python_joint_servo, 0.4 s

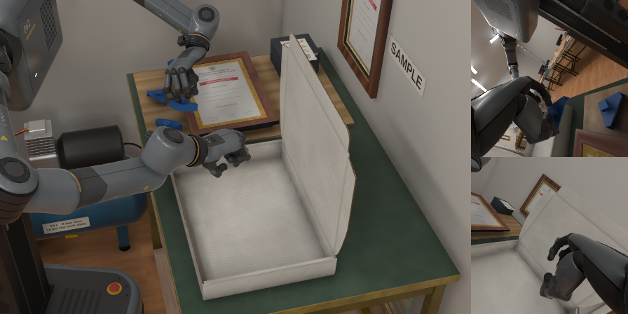R joints 45 77 -78 118 -7 -15 81, 546 -108 1032, 30 24 -92, 70 61 38, 14, tips 18 25 107, 26 67 109, 6 44 74, -13 41 67. L joints 7 66 -35 96 -51 72 46, 394 181 974, 18 -53 -83, 55 75 -36, 6, tips 16 -30 108, 25 -60 109, 6 -45 64, -13 -42 57. Torso joints 779. Camera 652 -1254 2077, -7 74 -67, 100 9 0
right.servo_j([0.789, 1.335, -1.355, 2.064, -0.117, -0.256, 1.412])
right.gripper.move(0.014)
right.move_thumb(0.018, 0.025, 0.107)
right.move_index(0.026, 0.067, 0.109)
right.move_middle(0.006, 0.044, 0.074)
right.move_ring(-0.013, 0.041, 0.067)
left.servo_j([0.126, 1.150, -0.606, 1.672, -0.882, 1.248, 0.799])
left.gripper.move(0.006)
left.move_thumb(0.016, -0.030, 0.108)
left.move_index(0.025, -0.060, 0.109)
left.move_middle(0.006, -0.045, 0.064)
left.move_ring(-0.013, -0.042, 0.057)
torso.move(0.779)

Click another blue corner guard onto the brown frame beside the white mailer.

right.servo_j([0.787, 1.336, -1.353, 2.064, -0.117, -0.254, 1.412])
right.gripper.move(0.015)
right.move_thumb(0.017, 0.025, 0.107)
right.move_middle(0.006, 0.044, 0.075)
left.servo_j([0.417, 1.042, -0.784, 1.555, -1.085, 1.394, 0.801])
left.gripper.move(0.000)
left.move_thumb(0.018, -0.039, 0.104)
left.move_index(0.024, -0.051, 0.105)
left.move_middle(0.006, -0.045, 0.063)
left.move_ring(-0.013, -0.041, 0.058)
